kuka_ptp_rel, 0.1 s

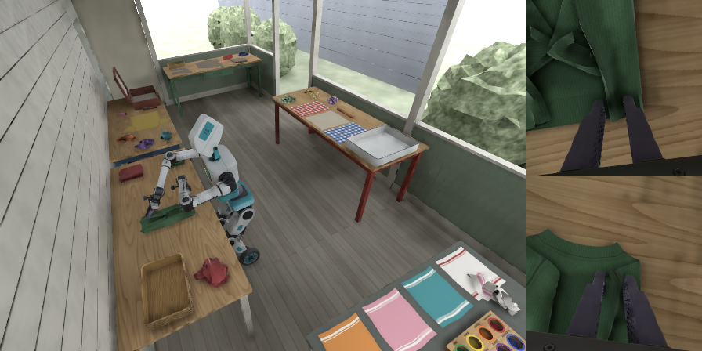R joints 96 9 -116 72 -114 59 -105, 666 -57 35, 57 -7 -82, 0 -100 8, 24. L joints 84 6 -93 104 83 -85 98, 335 -59 26, 0 -6 -100, 0 -100 6, 24. Torso joints 303. Base. Camera 387 1572 1506, -32 -70 -64, -89 45 -5

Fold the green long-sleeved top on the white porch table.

R: PTP_REL {A1 -0.24, A2 -0.83, A3 0.11, A4 -0.80, A5 0.11, A6 0.15, A7 -0.02}
L: PTP_REL {A1 -0.02, A2 0.85, A3 0.02, A4 0.65, A5 -0.03, A6 0.01, A7 -0.20}
